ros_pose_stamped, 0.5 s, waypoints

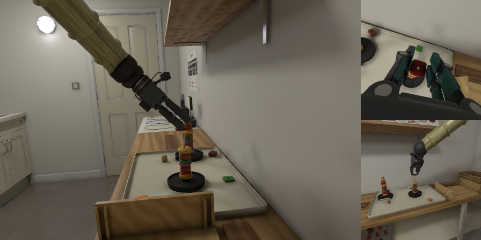R 818 -68 219, 69 -9 -71, -13 -99 0, 35. Camera 656 -751 343, 22 96 -17, 97 -24 -5
pose: {position: {x: 0.8179, y: -0.0675, z: 0.2191}, orientation: {x: 0.924, y: -0.060, z: 0.377, w: 0.025}}
gripper: {position: 0.0347}

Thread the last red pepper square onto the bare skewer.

pose: {position: {x: 0.8256, y: -0.0693, z: 0.2071}, orientation: {x: 0.923, y: -0.057, z: 0.379, w: 0.022}}
gripper: {position: 0.0329}
